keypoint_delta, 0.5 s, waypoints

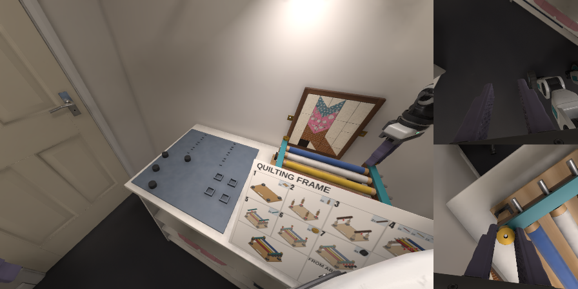R 607 409 385, 0 100 0, -95 0 -32, 27. L -417 364 47, 0 100 0, 97 0 22, 37. Base. Head -17 40. Camera 566, 0 64 77, 100 0 0

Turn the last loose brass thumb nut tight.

R500499499510500504491501498 L500500501500500499500500499 B500500500
